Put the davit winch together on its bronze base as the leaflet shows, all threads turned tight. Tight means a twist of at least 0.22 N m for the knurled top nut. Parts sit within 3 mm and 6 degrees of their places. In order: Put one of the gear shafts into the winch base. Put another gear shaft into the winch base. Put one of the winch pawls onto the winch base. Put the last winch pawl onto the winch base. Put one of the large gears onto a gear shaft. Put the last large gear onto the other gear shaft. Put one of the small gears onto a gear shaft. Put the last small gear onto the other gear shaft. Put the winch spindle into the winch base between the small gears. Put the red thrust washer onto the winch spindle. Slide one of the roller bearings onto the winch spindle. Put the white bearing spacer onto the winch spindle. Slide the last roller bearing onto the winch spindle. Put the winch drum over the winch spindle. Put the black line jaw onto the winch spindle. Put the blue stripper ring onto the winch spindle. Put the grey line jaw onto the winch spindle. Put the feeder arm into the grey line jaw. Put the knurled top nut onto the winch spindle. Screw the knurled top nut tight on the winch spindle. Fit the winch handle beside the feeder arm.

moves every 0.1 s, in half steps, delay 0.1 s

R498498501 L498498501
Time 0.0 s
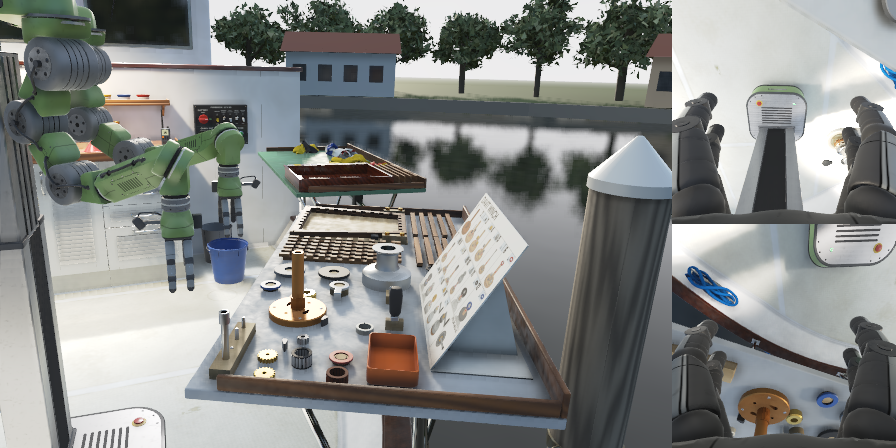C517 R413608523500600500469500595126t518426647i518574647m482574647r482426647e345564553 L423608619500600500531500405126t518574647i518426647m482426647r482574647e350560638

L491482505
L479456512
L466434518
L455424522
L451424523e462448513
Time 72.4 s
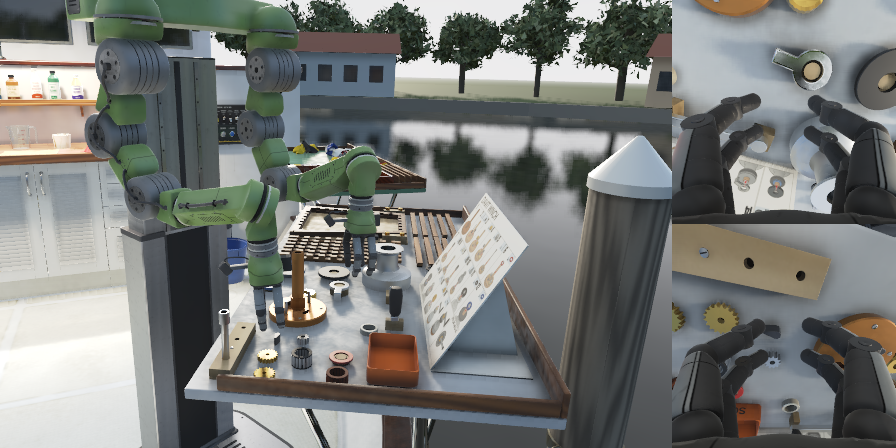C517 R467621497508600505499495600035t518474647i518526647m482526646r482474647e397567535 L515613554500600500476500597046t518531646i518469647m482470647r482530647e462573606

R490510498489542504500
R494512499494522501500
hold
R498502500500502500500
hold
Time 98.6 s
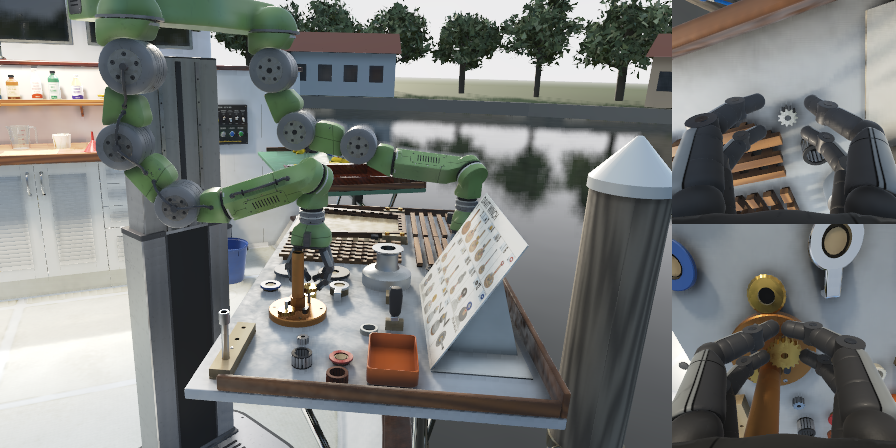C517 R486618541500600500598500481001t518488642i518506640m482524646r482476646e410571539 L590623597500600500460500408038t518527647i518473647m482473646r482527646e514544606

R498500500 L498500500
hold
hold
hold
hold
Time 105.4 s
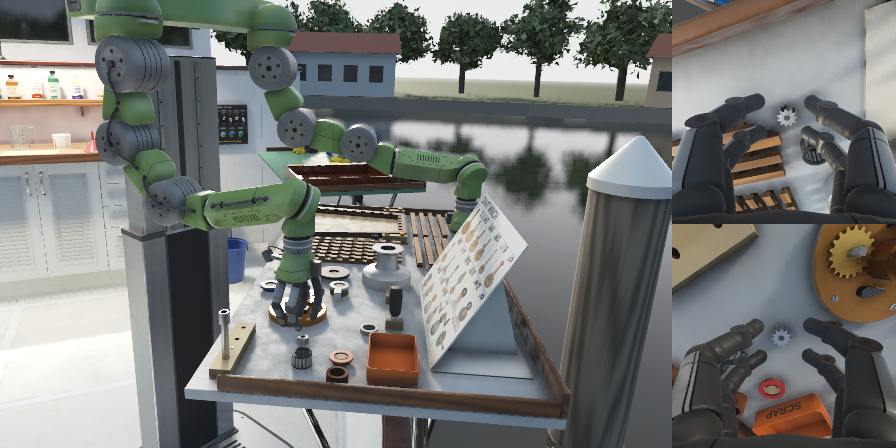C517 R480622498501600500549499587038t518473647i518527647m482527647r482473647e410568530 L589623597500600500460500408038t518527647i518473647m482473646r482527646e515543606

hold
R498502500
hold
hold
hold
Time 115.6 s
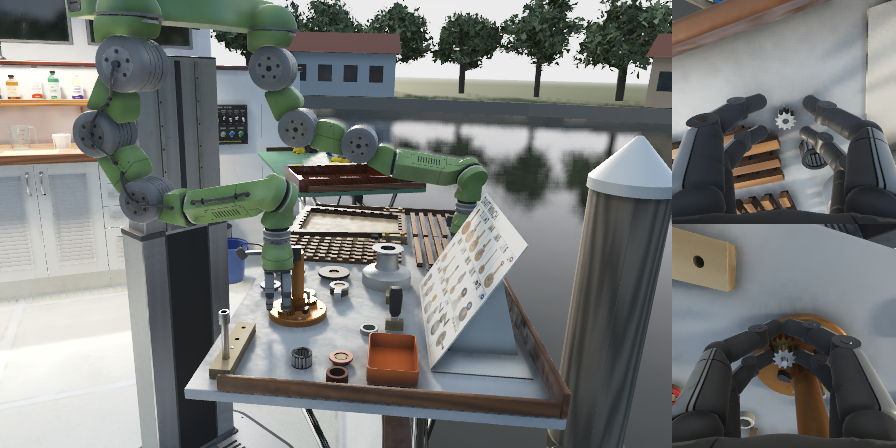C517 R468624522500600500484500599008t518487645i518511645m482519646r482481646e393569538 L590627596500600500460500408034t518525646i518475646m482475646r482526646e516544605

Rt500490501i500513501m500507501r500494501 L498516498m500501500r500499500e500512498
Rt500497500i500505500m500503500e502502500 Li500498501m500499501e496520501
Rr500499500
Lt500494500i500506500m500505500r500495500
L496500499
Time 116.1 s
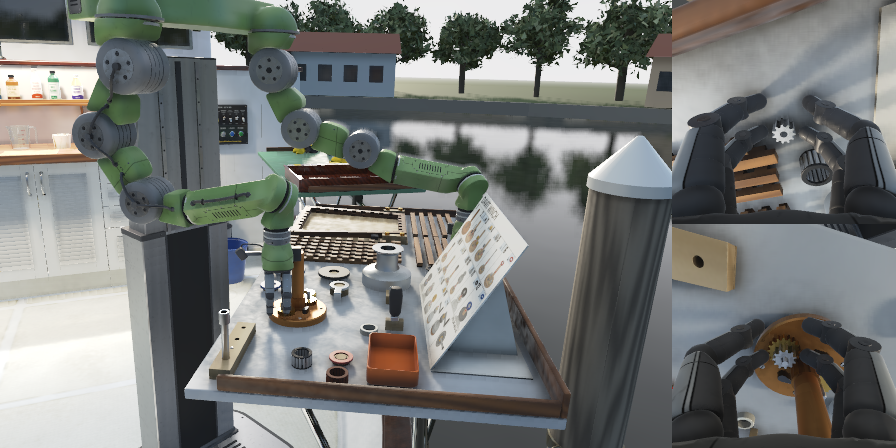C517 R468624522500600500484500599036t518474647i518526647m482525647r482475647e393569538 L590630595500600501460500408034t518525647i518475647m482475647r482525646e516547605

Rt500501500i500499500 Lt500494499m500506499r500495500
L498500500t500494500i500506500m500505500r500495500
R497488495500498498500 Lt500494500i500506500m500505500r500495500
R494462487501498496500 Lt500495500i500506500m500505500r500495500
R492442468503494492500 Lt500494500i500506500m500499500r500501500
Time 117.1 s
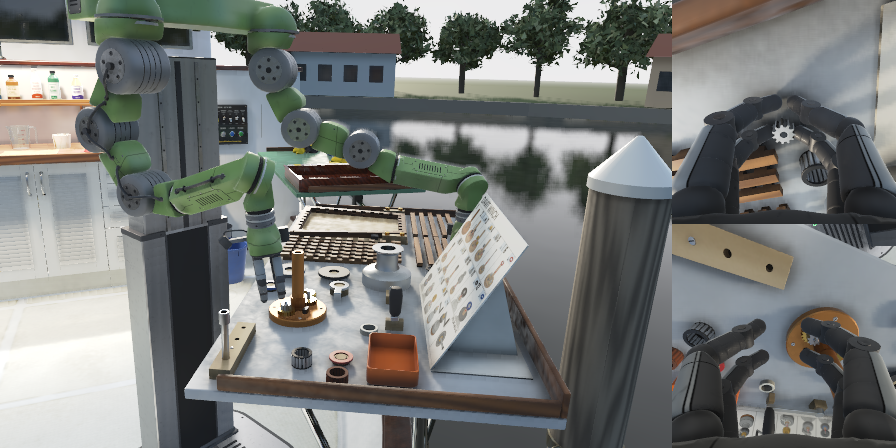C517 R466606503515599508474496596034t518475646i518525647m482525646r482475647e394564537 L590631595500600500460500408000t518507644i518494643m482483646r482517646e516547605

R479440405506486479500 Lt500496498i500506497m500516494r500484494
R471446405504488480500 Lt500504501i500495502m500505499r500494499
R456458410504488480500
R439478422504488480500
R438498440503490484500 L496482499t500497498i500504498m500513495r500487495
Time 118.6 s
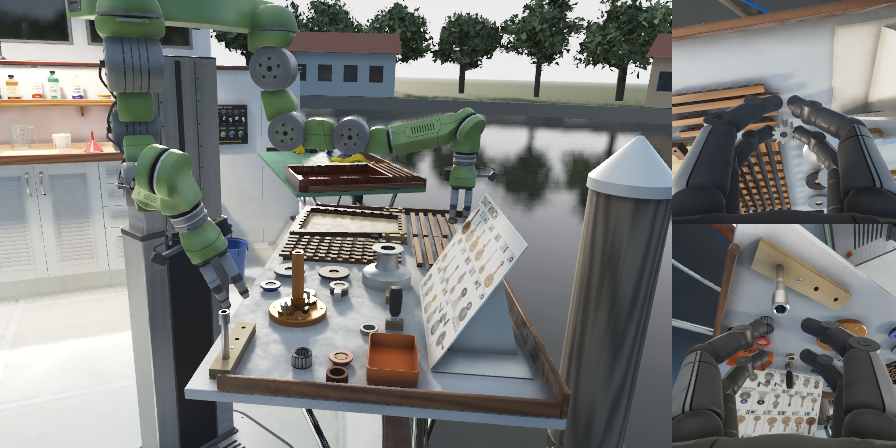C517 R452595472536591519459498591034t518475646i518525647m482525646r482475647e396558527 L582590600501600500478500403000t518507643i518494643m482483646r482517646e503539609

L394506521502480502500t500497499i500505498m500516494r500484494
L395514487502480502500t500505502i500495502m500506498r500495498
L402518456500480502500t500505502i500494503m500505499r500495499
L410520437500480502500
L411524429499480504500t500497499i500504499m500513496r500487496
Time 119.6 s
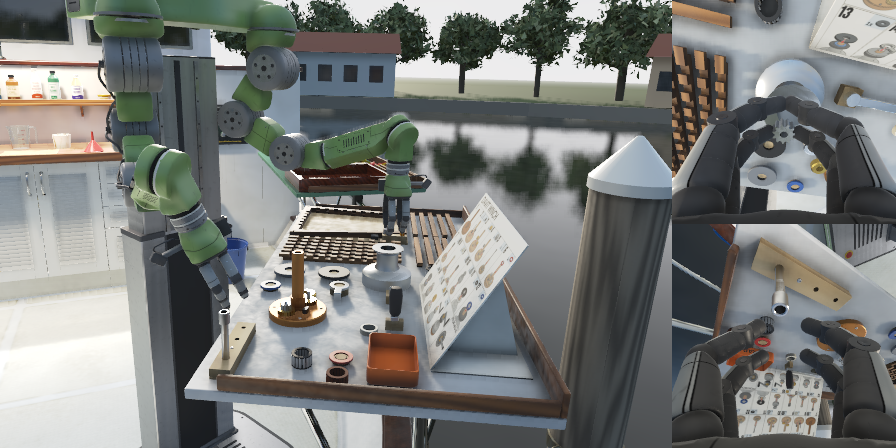C517 R452595472536591519459498591034t518475646i518525647m482525646r482475647e396558527 L536598580501600501512500401000t518507643i518495642m482483647r482517647e464552609

L500500502500500500500m500505498r500495498
L535490531i500495502
Lm500506498
Li500499500
Lt500499500
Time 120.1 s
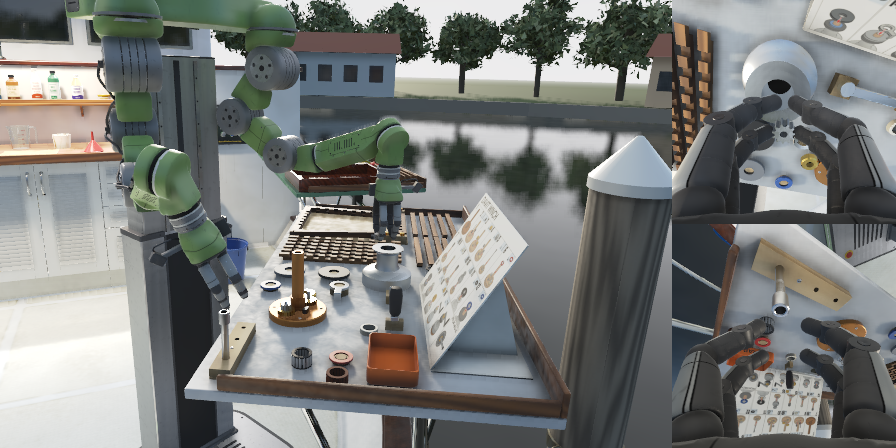C517 R452595472536591519459498591034t518475646i518525647m482525646r482475647e396558527 L534599578500600501514501401006t518511645i518490645m482482647r482518647e465552609

Li500502500m500507498r500493498
L496498501t500493497i500510496m500516494r500484494
Lt500487494i500518491m500524489r500476489
Li500517491m500524489r500476489
Lt500495498i500508496m500519492r500481493
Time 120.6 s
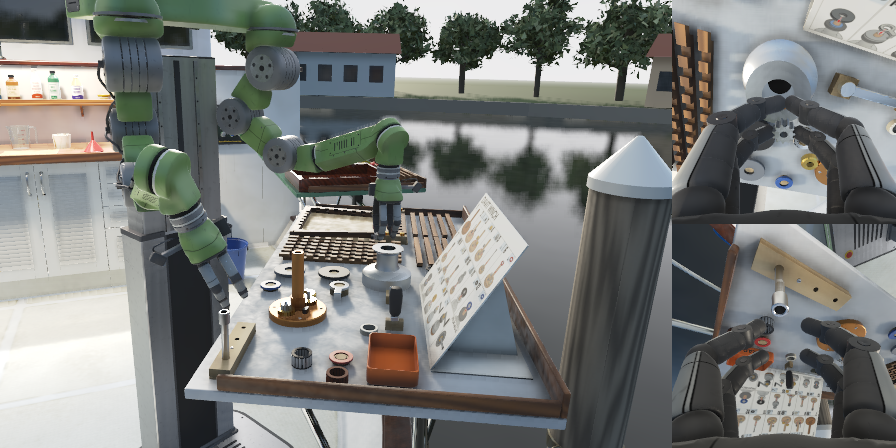C517 R452595472537591519459498591034t518475646i518525647m482525646r482475647e396558527 L533598578501600501514501401000t518506643i518495643m482483646r482517646e464552609

Lt500502501i500498501m500509497r500491497
Lt500505502i500494502m500505499r500495499
hold
Lt500499500i500501500m500510497r500490497
Lt500492496i500511495m500519492r500481492
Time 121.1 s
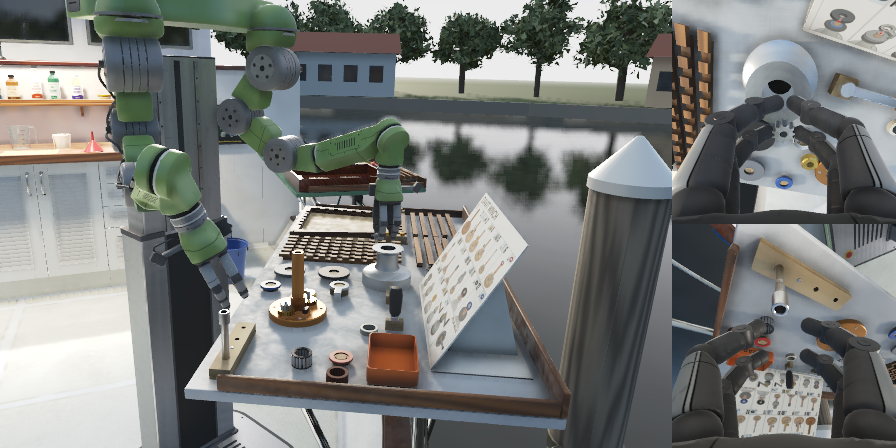C517 R452595472537591519459498591034t518475646i518525647m482525646r482475647e396558527 L533598578501600501514501401004t518511645i518490644m482482647r482518647e464552609

Lt500488494i500517492m500525489r500475489
Lr500476489
Lt500498499i500503499m500514495r500486495
Lt500505502i500494503m500505499r500495499
Li500494502m500505498
Lt500503501m500506498
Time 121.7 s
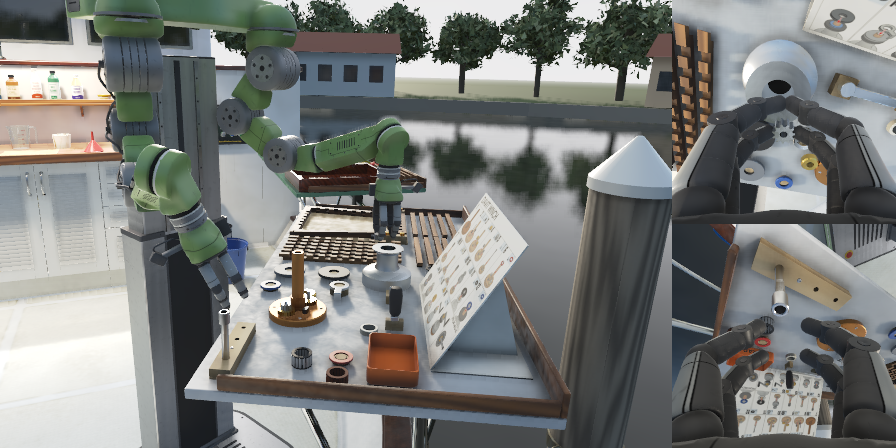C517 R452595472537591519459498591034t518475646i518525647m482525646r482475647e396558527 L533598578501600501514501401000t518509645i518493644m482482647r482518647e464552609

Lt500495498i500506497m500515494r500485494
Lt500488495i500516492m500523490r500477490
Lt500488495i500517492m500524489r500476489
Li500513493m500524489
Lt500499499i500503499m500514495r500486495
Lt500505502i500494503m500505499r500495499
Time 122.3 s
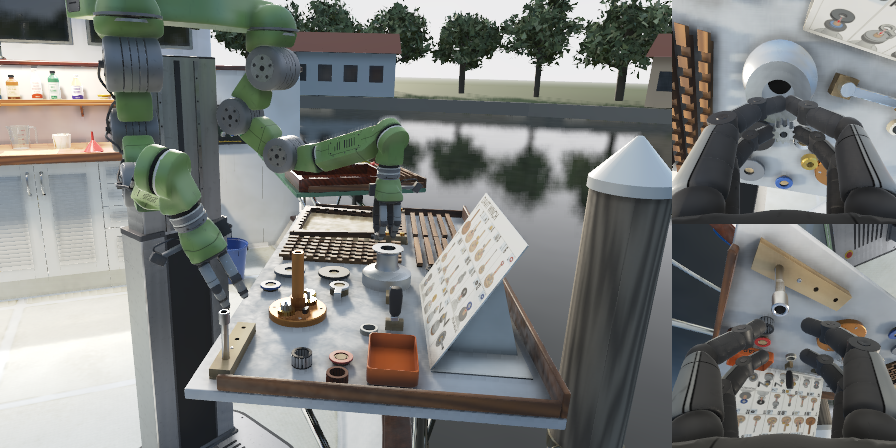C517 R452595472537591519459498591034t518475646i518525647m482525646r482475647e396558527 L533598578501600501514501401000t518507644i518495643m482483646r482517646e464552609

hold
Li500495502m500506498
Lt500496498i500505497m500514495r500486495
Lt500489494i500515492m500523490r500478490
Lt500488494i500517491m500525489r500475489
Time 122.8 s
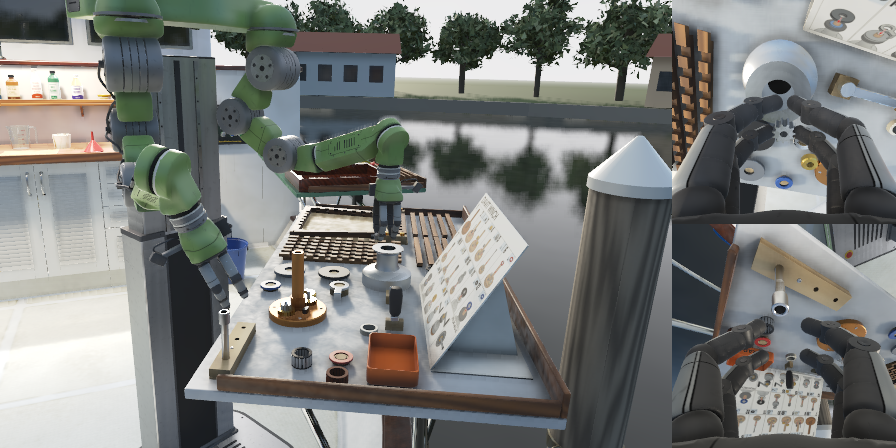C517 R452595472537591519459498591034t518475646i518525647m482525646r482475647e396558527 L533598578501600501514501401000t518507644i518494643m482483647r482517647e464552609

Lt500494497i500509496m500520491r500480491
Lt500502501i500498501m500510496r500490497
Lt500505502i500494503m500505498r500495498
hold
Lt500501500i500499500m500510497r500491497
Lt500492497i500510495m500518493r500482493
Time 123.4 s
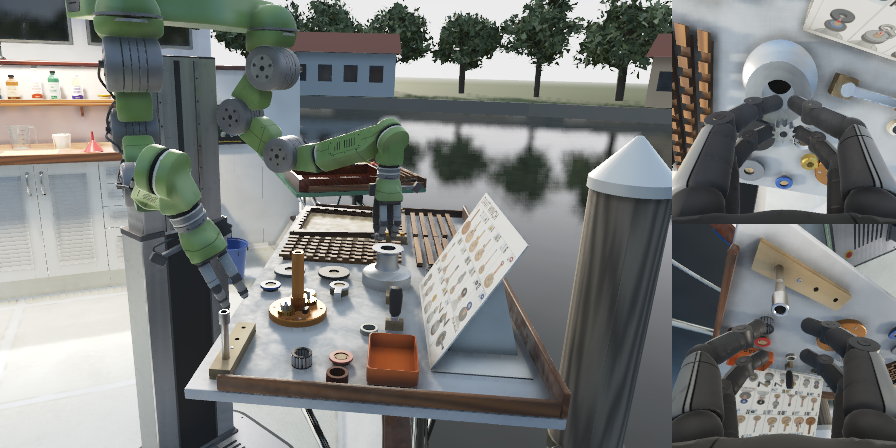C517 R452595472537591519459498591034t518475646i518525647m482525646r482475647e396558527 L533598578501600501514501401004t518511645i518491645m482482647r482518647e464552609

Lt500487494i500517491m500525489r500476489
Lm500524489
Lt500494497i500508496m500520491r500480492
Lt500502501i500498501m500510497r500490497
Lt500505502i500494503m500505499r500495499
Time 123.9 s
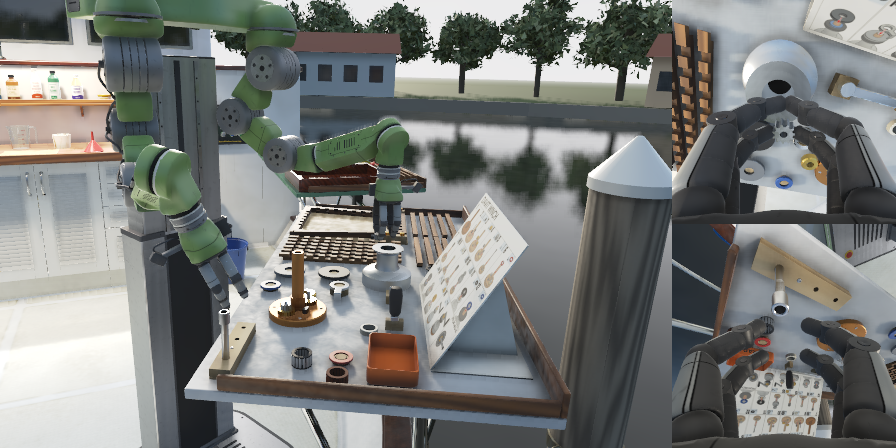C517 R452595472537591519459498591034t518475646i518525647m482525646r482475647e396558527 L533598578501600501514501401000t518507644i518495643m482483647r482517646e464552609

Lm500505498
Lt500501500i500500501m500510497r500490497
Lt500492496i500510495m500518492r500482492
Lt500487494i500517491m500525489r500475489
Lr500476489
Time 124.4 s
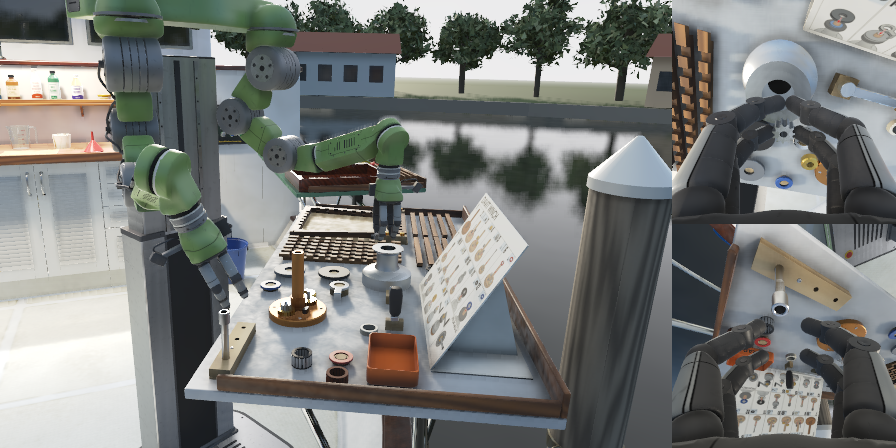C517 R452595472537591519459498591034t518475646i518525647m482525646r482475647e396558527 L533598578501600501514501401000t518507643i518495643m482483647r482517646e464552609

L498498500t500498499i500504498m500515494r500485494
L498496479500498500500t500505502i500494502m500505498r500495498
L496498455t500505502
L492506433498496500500i500495502
L485512426498494500500t500497499i500504499m500512496r500488496
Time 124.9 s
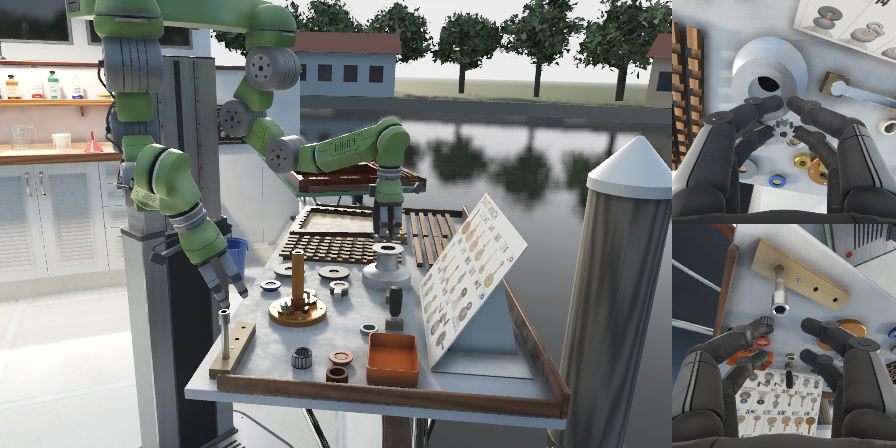C517 R452595472537591519459498591034t518475646i518525647m482525646r482475647e396558527 L533599570501600501516501401005t518511645i518490644m482482647r482518646e467553606

L476518420498490500500t500490496i500514494m500521492r500479492
L465526416498488502500t500488494i500517491m500525489r500476489
L448534417498486502500t500492496i500512494m500522490r500478491
L437538423498484500500t500501500i500501500m500512496r500488496
L421538434498482500500t500505502i500494503m500505499r500495499
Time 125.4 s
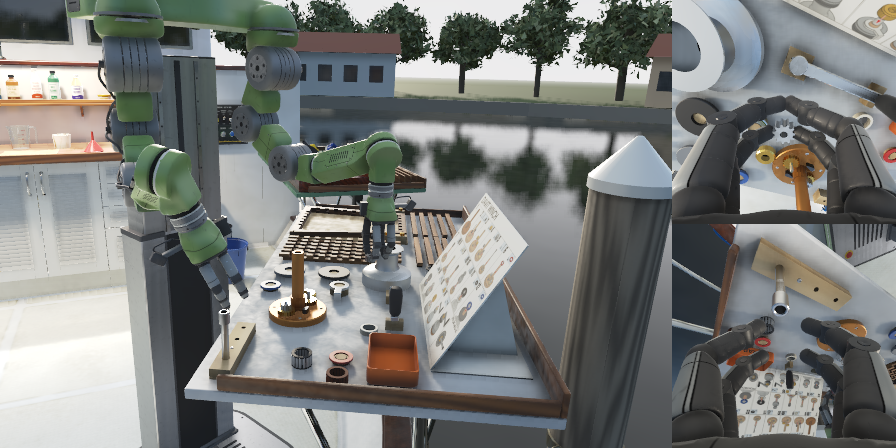C517 R452595472536591519459498591034t518475646i518525647m482525646r482475647e396558527 L525605550500600501525501403000t518506643i518495642m482483646r482517646e469557601

L408534448498480500500
L399528465498478500500t500502501i500497501m500508498r500492498
L396524477498476502500t500494497i500508496m500517493r500483493
L404518490498480502500t500487494i500517491m500525489r500475489
L417514499500486502500
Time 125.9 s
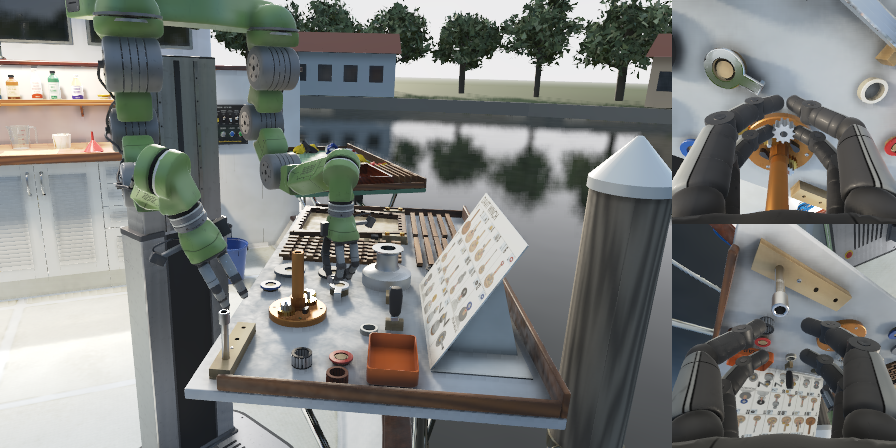C517 R452595472537591519459498591034t518475646i518525647m482525646r482475647e396558527 L498614538501600500545499410000t518507643i518495643m482483647r482517646e461564605

L438514505500492502500t500493497i500510495m500522490r500478491
L460518507500494502500t500501500i500501500m500512495r500488496
L481514505t500505502i500494502m500505498r500495498
L493506503i500494502
Lt500502501i500497502m500508498r500493498
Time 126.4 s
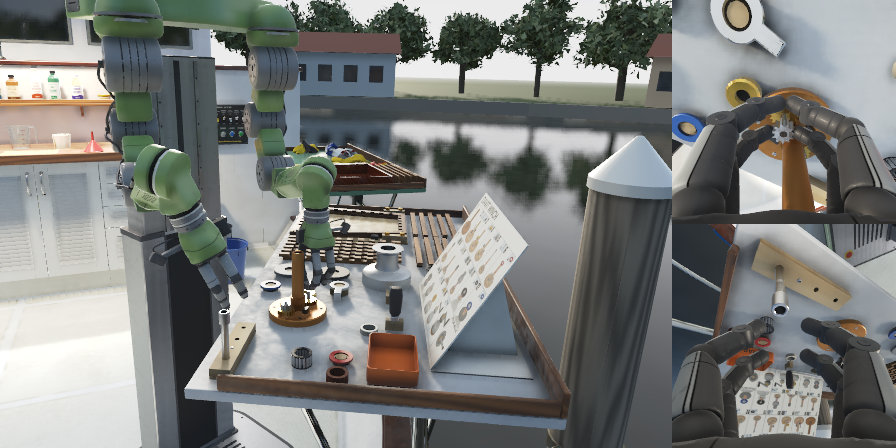C517 R452595472537591519459498591034t518475646i518525647m482525646r482475647e396558527 L489617539500600500549500413003t518510645i518491644m482482647r482518647e458566609

Lt500494498i500508497m500517494r500484494
Lt500488494i500517491m500525489r500476489
Lt500489495i500516492
L500500502t500493497i500510495m500522491r500478491
L501502504t500501500i500500501m500512495r500488496
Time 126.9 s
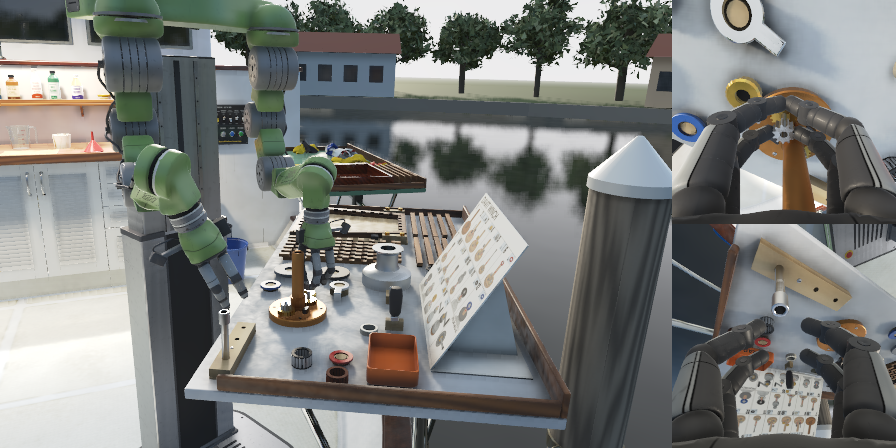C517 R452595472537591519459498591034t518475646i518525647m482525646r482475647e396558527 L489617539500600500549500413000t518507643i518495642m482483647r482517646e458566609

Lt500505502i500493503m500505498r500495499
hold
Li500495501
Lt500495498i500507497m500515495r500485495
Lt500488495i500517492m500523490r500477490
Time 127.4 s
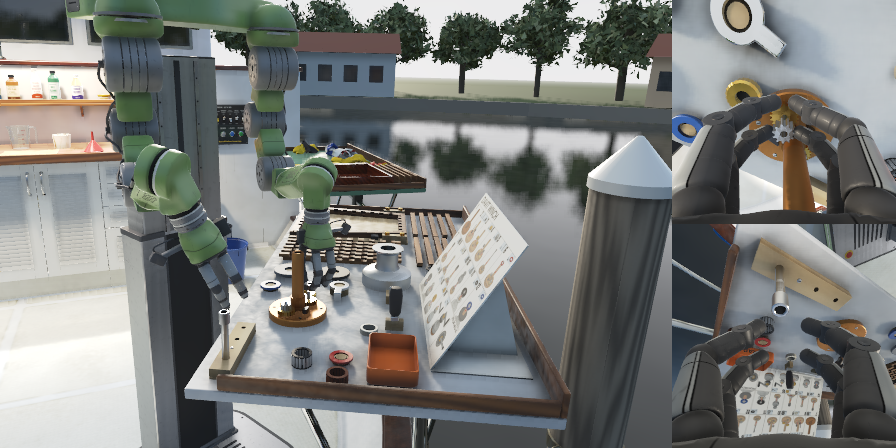C517 R452595472537591519459498591034t518475646i518525647m482525646r482475647e396558527 L489618539500600500549500413004t518510645i518490644m482483647r482518647e458566609

Lt500488494i500517491m500524489r500476489
Li500512493r500476489
L500502500t500499499i500502499m500514495r500486495
L498504500t500505502i500493503m500505499r500495499
L498508500t500505502
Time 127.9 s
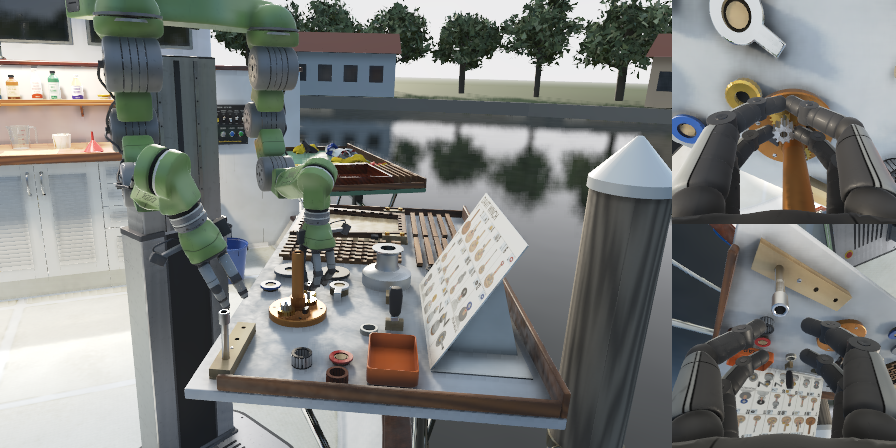C517 R452595472537591519459498591034t518475646i518525647m482525646r482475647e396558527 L489618539500600500549500413000t518508644i518494643m482483647r482518647e458566609

L498510500i500495502m500506498r500494498
L500518502t500495498i500507497m500515494r500485494
L499524504t500488495i500516492m500523490r500477490
L500524502t500488495i500517492m500524489r500476489
L498516502i500512494m500524489
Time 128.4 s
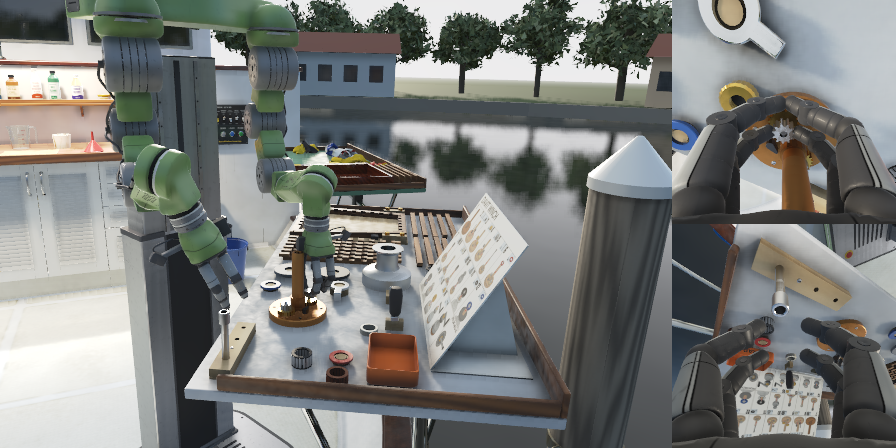C517 R452595472537591519459498591034t518475646i518525647m482525646r482475647e396558527 L489623539500600500549500413000t518506644i518495642m482483647r482517646e458568609

L500508502t500499499i500502499m500514495r500486495
Lt500505502i500494503m500505499r500495499
Lm500505498
Lt500504501i500495502r500494498
Lt500495498i500506497m500515495r500485495
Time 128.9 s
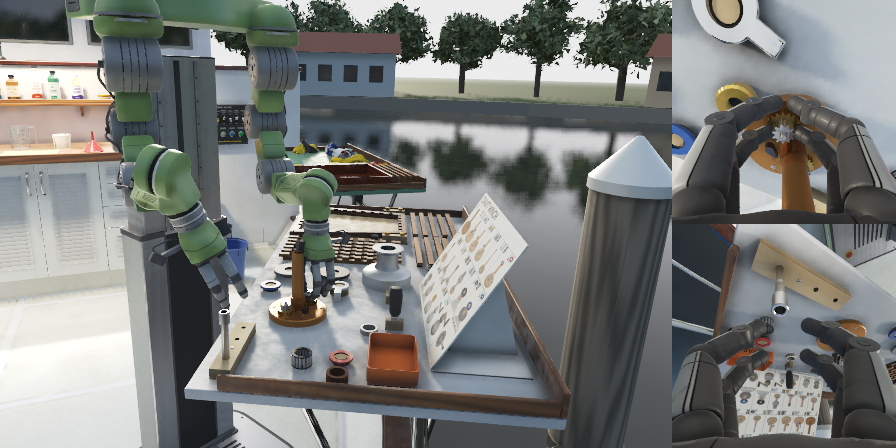C517 R452595472537591519459498591034t518475646i518525647m482525646r482475647e396558527 L489624539500600500549500413005t518511645i518490645m482482647r482518647e458568609

Lt500488494i500516492m500523490r500477490
Lt500488494i500517491m500525489r500476489
Lt500492496i500512494m500523490r500477490
Lt500499500i500501500m500513496r500487496
Lt500505502i500494503m500505499r500495499
Lt500505502
Lt500503501i500496501m500507498r500494498
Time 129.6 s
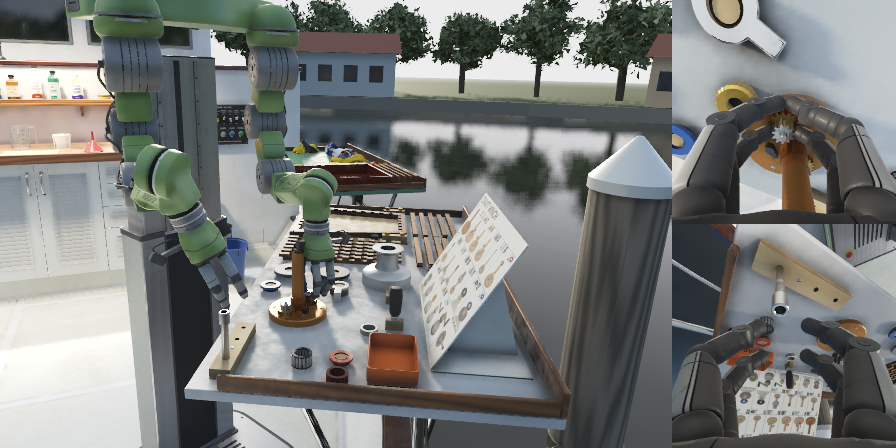C517 R452595472537591519459498591034t518475646i518525647m482525646r482475647e396558527 L489624539500600500549500413003t518510645i518491645m482482647r482518647e458568609

Lt500495498i500507496m500516494r500484494
Lt500488494i500517491m500524489r500476489
Li500516492m500524489r500476489
Lt500492496i500511495m500523490r500477490
Lt500499500i500501500m500513496r500487496
Lt500505502i500493503m500505499r500495499
hold
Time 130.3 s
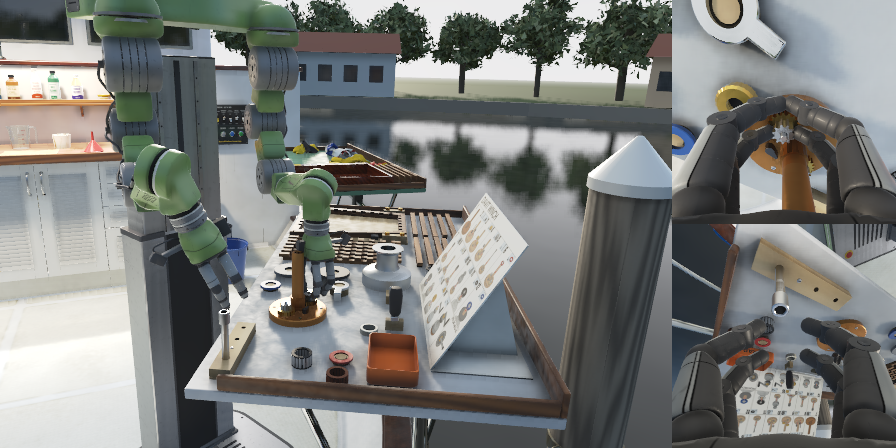C517 R452595472537591519459498591034t518475646i518525647m482525646r482475647e396558527 L489624539500600500549500413000t518507643i518495642m482483646r482517646e458568609

Lt500503501i500496502m500507498r500493498
Lt500495498i500507497m500516494r500484494
Lt500488495i500517492m500524490r500476490
Lt500488494i500517491m500524489r500476489
Lt500492496i500511494m500523490r500477490
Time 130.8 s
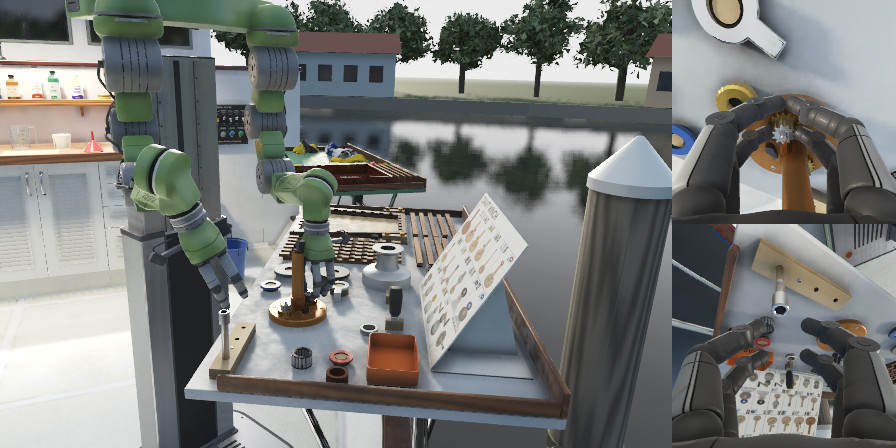C517 R452595472537591519459498591034t518475646i518525647m482525646r482475647e396558527 L489624539500600500549500413000t518507644i518495643m482483647r482517647e458568609

Lt500500499i500501499m500513495r500487495
Lt500505502i500493503m500505499r500495499
Lt500505502
Lt500503501i500496502m500507498r500493498
Lt500495498i500508497m500516494r500484494
Lt500488494i500517491m500524489r500476489
Lt500488495i500516492m500524489r500476489
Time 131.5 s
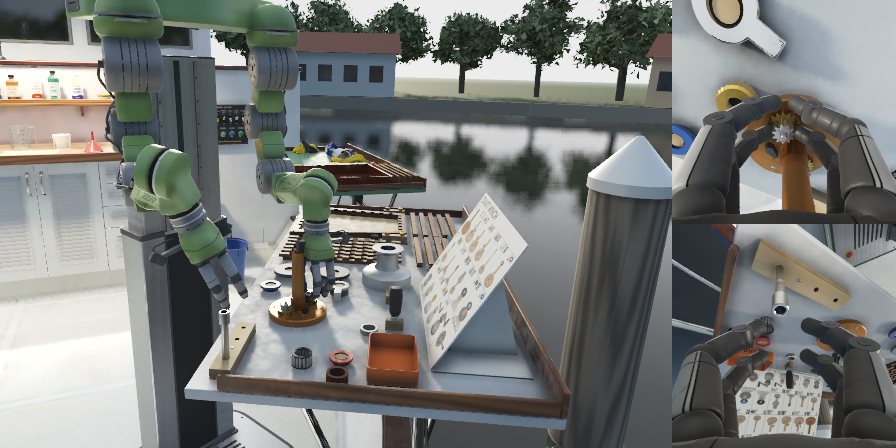C517 R452595472537591519459498591034t518475646i518525647m482525646r482475647e396558527 L489624539500600500549500413000t518508644i518494644m482483647r482518647e458568609

R500502502i500499500r500501500 Lt500492496i500511494m500523490r500477490
R502514502498500500500t500505499i500492498m500492498r500508498 Lt500499500i500501500m500513496r500487496
R502526500496500501500t500502500i500498500m500498500r500502500 Lt500505502i500493503m500505499r500495499
R502528500t500506499i500491498m500491498r500509498 Lt500505502
R502524500t500499501i500503501m500502501r500498501 Lt500503501i500496501m500507498r500493498
